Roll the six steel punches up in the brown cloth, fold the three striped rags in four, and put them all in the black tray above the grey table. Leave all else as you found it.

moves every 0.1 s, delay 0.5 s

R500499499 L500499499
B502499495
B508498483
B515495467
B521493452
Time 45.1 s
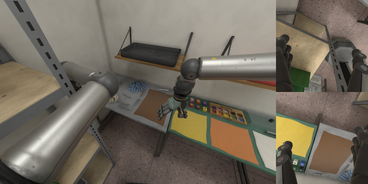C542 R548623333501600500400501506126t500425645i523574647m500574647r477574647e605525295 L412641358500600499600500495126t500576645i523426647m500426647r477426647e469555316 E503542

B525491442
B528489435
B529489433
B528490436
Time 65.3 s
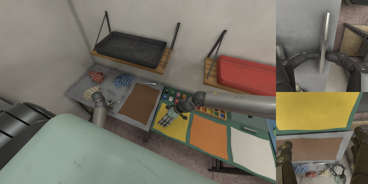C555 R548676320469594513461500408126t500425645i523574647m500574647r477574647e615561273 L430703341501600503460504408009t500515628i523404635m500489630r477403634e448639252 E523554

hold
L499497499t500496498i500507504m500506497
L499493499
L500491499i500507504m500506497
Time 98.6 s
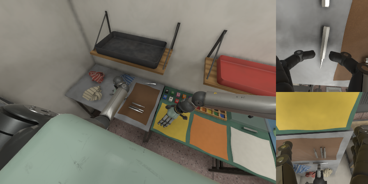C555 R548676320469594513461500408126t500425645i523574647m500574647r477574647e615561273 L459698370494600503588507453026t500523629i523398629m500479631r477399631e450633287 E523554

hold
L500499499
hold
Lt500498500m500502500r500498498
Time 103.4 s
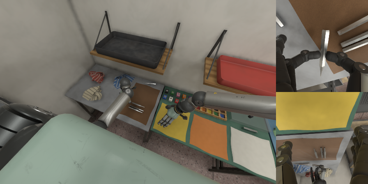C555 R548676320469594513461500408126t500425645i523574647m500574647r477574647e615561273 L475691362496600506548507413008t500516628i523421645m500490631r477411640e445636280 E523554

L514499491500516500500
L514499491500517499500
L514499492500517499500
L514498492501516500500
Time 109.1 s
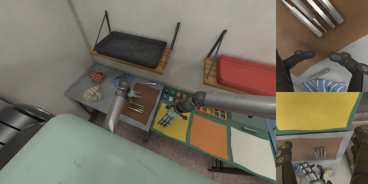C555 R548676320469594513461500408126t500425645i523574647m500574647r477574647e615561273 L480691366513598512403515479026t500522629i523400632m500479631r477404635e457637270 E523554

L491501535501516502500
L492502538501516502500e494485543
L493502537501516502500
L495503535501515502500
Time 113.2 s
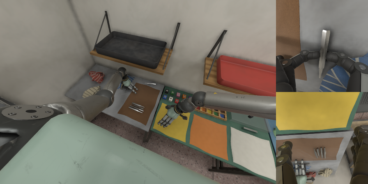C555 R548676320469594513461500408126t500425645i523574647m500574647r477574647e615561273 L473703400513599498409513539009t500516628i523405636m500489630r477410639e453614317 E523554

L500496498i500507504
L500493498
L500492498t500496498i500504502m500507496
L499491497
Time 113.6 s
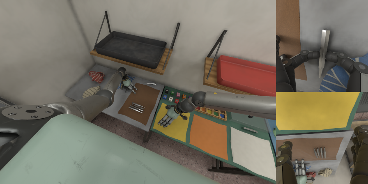C555 R548676320469594513461500408126t500425645i523574647m500574647r477574647e615561273 L473703400513599498409513539009t500516629i523413641m500489630r477416643e453614317 E523554

L499490498
L499491498
L500492497
L500492497
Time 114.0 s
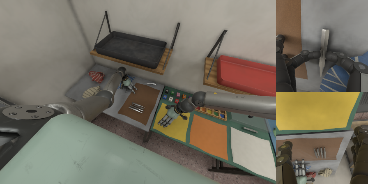C555 R548676320469594513461500408126t500425645i523574647m500574647r477574647e615561273 L473701399513599498409513539008t500516629i523420644m500490631r477416643e453615315 E523554

hold
L500497499
hold
hold
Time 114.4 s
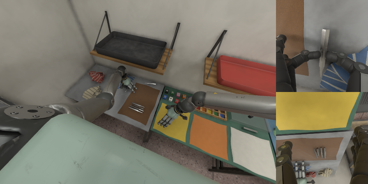C555 R548676320469594513461500408126t500425645i523574647m500574647r477574647e615561273 L473698399513599498409513539008t500516629i523421645m500490631r477416643e454617313 E523554

L501495488499494500500
L502491477498486501500
L503491472498483501500
L503491473498484501500
L505494475499484501500
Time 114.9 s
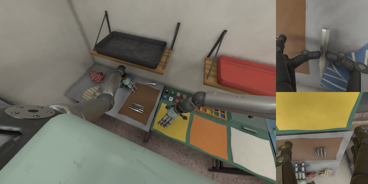C555 R548676320469594513461500408126t500425645i523574647m500574647r477574647e615561273 L473697399513599498409513539008t500516629i523421645m500490631r477416643e454617313 E523554

L507496479500483501500
L508498480499483501500
L508498480499484501500
L508498480500484501500
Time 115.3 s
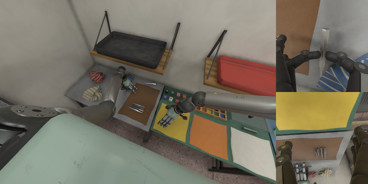C555 R548676320469594513461500408126t500425645i523574647m500574647r477574647e615561273 L473694390513599499403513519008t500516629i523421645m500490630r477416643e457626300 E523554

L508498480500484501500
L509499481500484501500
L509499481500483501500
L508498480500483501500
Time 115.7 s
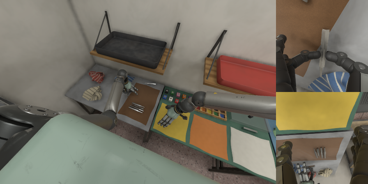C555 R548676320469594513461500408126t500425645i523574647m500574647r477574647e615561273 L477693381512599501401512494008t500516629i523421645m500490631r477416643e458631289 E523554

L508498480500484501500
L508499481500484501500
L508499481500484501500
L508498481500484501500
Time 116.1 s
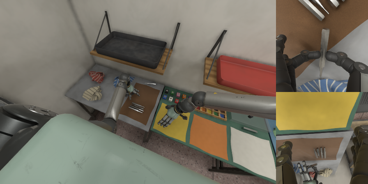C555 R548676320469594513461500408126t500425645i523574647m500574647r477574647e615561273 L480692373510599504405510469008t500516629i523421645m500490631r477416643e458635281 E523554

L509498481500483501500
L509498481500483501500
L508499480500484501500
L508498481500484501500
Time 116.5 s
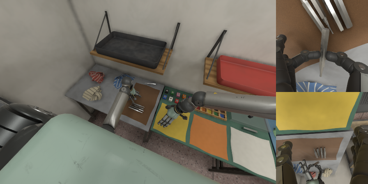C555 R548676320469594513461500408126t500425645i523574647m500574647r477574647e615561273 L484692364507600506416509446008t500516629i523421645m500490631r477416643e455637273 E523554

L508498481500483501500
L508499482500483501500
L508501483500485501500
L507505486500489500500
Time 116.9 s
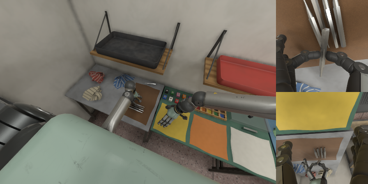C555 R548676320469594513461500408126t500425645i523574647m500574647r477574647e615561273 L488691356504600507432508427008t500516629i523421645m500490631r477416643e450638269 E523554

L506509489500493500500
L505512493500496500500
L503512497
L501510498
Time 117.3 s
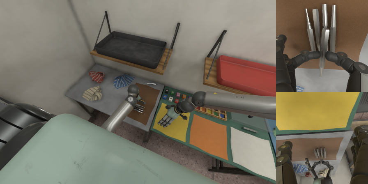C555 R548676320469594513461500408126t500425645i523574647m500574647r477574647e615561273 L492691349500600508453507412008t500516629i523421645m500490631r477416643e445638268 E523554

L500508499
L499504499
hold
hold
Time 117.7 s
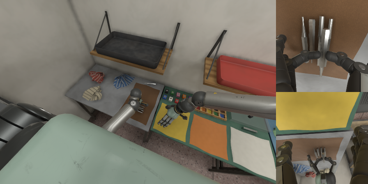C555 R548676320469594513461500408126t500425645i523574647m500574647r477574647e615561273 L495696345499600508462507408008t500516629i523421645m500490631r477416643e446638267 E523554

L500499500
Lt500497499i500501500m500505498r500496498
Lt500499499m500502499r500499499
Lt500501500i500499500m500499500r500501500
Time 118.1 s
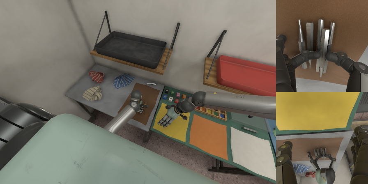C555 R548676320469594513461500408126t500425645i523574647m500574647r477574647e615561273 L495699344499600508462507408008t500516629i523421645m500490630r477416643e447638266 E523554

Li500499500r500501501
Lt500501500m500499500r500503502
Lt500502500m500498500
Lt500504500i500490495m500494500r500492495
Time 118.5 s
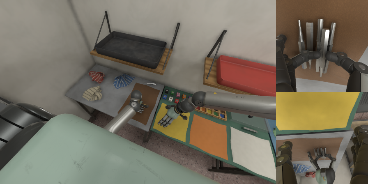C555 R548676320469594513461500408126t500425645i523574647m500574647r477574647e615561273 L495699345499600508462507408008t500516629i523422645m500490631r477415643e447638266 E523554

Lt500505500i500486492m500493500r500487491
Li500486492r500489492
Lt500502500i500490493r500489491
Li500491493r500490492
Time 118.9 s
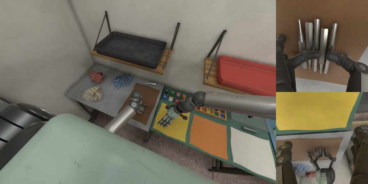C555 R548676320469594513461500408126t500425645i523574647m500574647r477574647e615561273 L495699345500600508462507408009t500516629i523421645m500489631r477416643e447638266 E523554

Li500493494
Lt500499500i500493494r500495496
Lr500496496
Lr500497497
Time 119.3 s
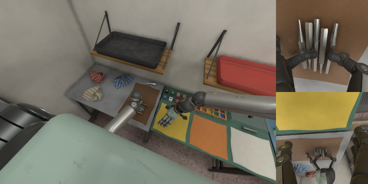C555 R548676320469594513461500408126t500425645i523574647m500574647r477574647e615561273 L495699345499600508462507408020t500521629i523408638m500483631r477409638e447638266 E523554

Lr500496496
Lr500497498
L499498499
L500490500r500496496
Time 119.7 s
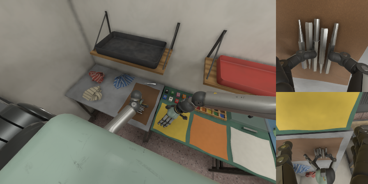C555 R548676320469594513461500408126t500425645i523574647m500574647r477574647e615561273 L495699345499600508462507408021t500521629i523399631m500482631r477401632e447638266 E523554

L500482501
L502479505r500498498
L505481510502499499500
L509486519508497497500
L513491527512496495500
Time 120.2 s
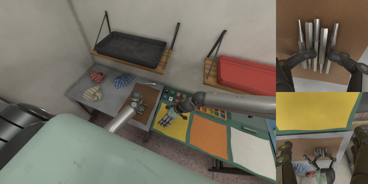C555 R548676320469594513461500408126t500425645i523574647m500574647r477574647e615561273 L495699345499600508462507408020t500520629i523398629m500482631r477400631e446638266 E523554

L517493532514495494500e520499505
L517495534515495494500
L518496535515495495500
L518496535515495494500
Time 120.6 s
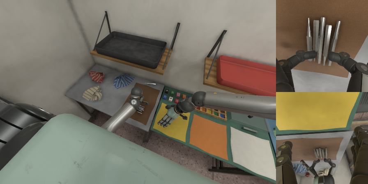C555 R548676320469594513461500408126t500425645i523574647m500574647r477574647e615561273 L496690348501599511463511408020t500520629i523398629m500482631r477397629e445638270 E523554

L517496535515495494500
L516496532514495495500
L510497519509497496500
L503498506
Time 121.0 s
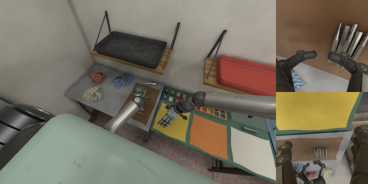C555 R548676320469594513461500408126t500425645i523574647m500574647r477574647e615561273 L504688364507595532472532410020t500520629i523398629m500482631r477397629e454637271 E523554

hold
hold
hold
hold
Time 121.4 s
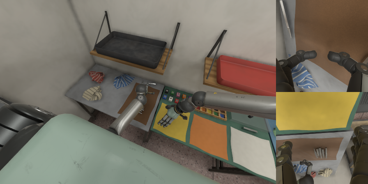C555 R548676320469594513461500408126t500425645i523574647m500574647r477574647e615561273 L511686378511586550481552416020t500520629i523398629m500482631r477397629e462636272 E523554

L499500500
hold
hold
hold
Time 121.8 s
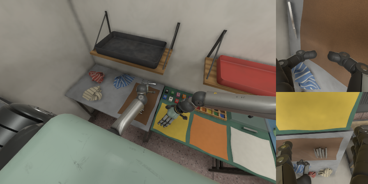C555 R548676320469594513461500408126t500425645i523574647m500574647r477574647e615561273 L511686379512585552482553417020t500520629i523398629m500482631r477397629e462636272 E523554

Lt500496502i500504503m500500502r500504504
Lt500483508i500520515m500503511r500518514
Lt500465510i500558527m500507520r500559528
Lt500452503i500580524m500508521r500580524
Lt500453494i500574513m500507513r500575514
Lt500465489r500547502
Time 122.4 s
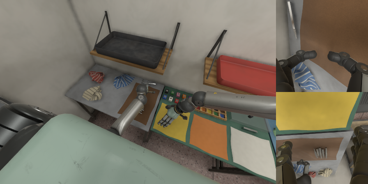C555 R548676320469594513461500408126t500425645i523574647m500574647r477574647e615561273 L511686379512585552482553417020t500520629i523398629m500482631r477397629e462636271 E523554

Lm500510500r500523498
Lt500483488i500509498m500514500r500510498
Lt500488491i500504499m500516500
Lt500490491m500517500
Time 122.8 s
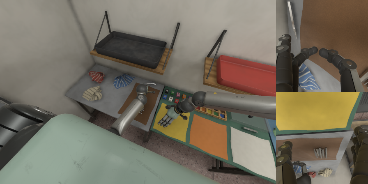C555 R548676320469594513461500408126t500425645i523574647m500574647r477574647e615561273 L511686379512585552482553417000t500490643i523456657m500481654r477456657e462636271 E523554

R500498499e502504498 Lm500515500e499504503
Re503506497 L499498499t500487488m500512500e498510505
Re503506498 Lt500487487m500511500e497514506
Re503505499 Le497515507
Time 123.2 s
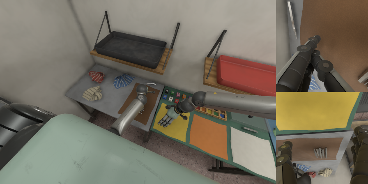C555 R548676320469594513461500408126t500425645i523574647m500574647r477574647e615561273 L511686379512585552482553417000t500477642i523490656m500465658r477490656e462636271 E523554

Re503506498 L499499500t500483483m500510500e497516508
Re503506498 Lt500483484m500511500e497516509
R499499500e502505499 L500500499t500486486m500510500e497513508
R499500499e501504499 Lt500485485m500509500e498509507
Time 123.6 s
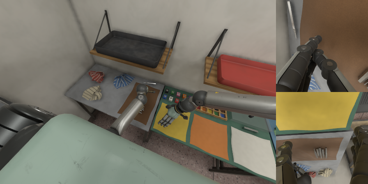C555 R548673320469594513461500408126t500425645i523574647m500574647r477574647e616560272 L511683379512585552482553417000t500480643i523491655m500468658r477491655e461637272 E523554

Lt500487487
Lm500508500
hold
Lt500487488m500508500
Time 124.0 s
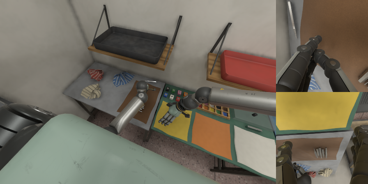C555 R548666320469594513461500408126t500425645i523574647m500574647r477574647e618555271 L511676379512585552482553417000t500480641i523491655m500468658r477491655e459636275 E523554

Lt500488489m500507500
hold
L502500506501499500500
L508502521501498500500t500489490m500506500
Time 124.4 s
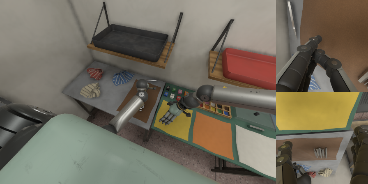C555 R548664320469594513461500408126t500425645i523574647m500574647r477574647e618554271 L511674379512585552482553417000t500481640i523491655m500468658r477491655e458636276 E523554

L514504532501497500500
L516505535501497500500t500488490
L515504535502497500500m500506499
L514503535502497500500t500489491m500506499
L514503533502497499500t500488490m500507499
